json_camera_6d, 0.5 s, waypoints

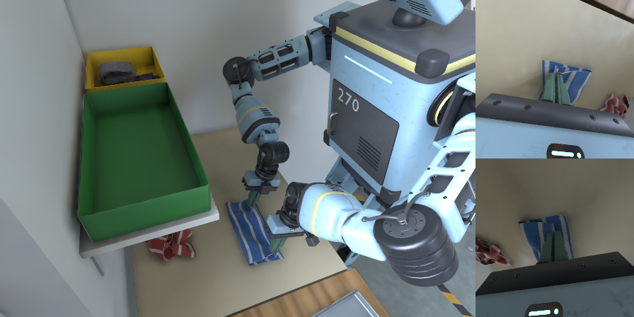R 46 148 976, -30 79 53, 90 6 43, 3. L 108 263 846, -29 80 53, -90 -3 -43, 2. Base. Camera 1553, 1 -76 -65
{"right": {"position": [0.046, 0.148, 0.976], "rotation": [-0.303, -0.607, 0.735, 0.903, 0.064, 0.425], "gripper": 0.003}, "left": {"position": [0.108, 0.263, 0.846], "rotation": [0.328, 0.603, -0.727, -0.900, -0.033, -0.434], "gripper": 0.002}, "base": [0.000, 0.000, 0.000]}

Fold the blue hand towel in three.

{"right": {"position": [0.062, 0.144, 0.978], "rotation": [-0.303, -0.607, 0.735, 0.903, 0.064, 0.426], "gripper": 0.020}, "left": {"position": [0.120, 0.259, 0.847], "rotation": [0.328, 0.605, -0.726, -0.899, -0.037, -0.437], "gripper": 0.020}, "base": [0.000, 0.000, 0.000]}
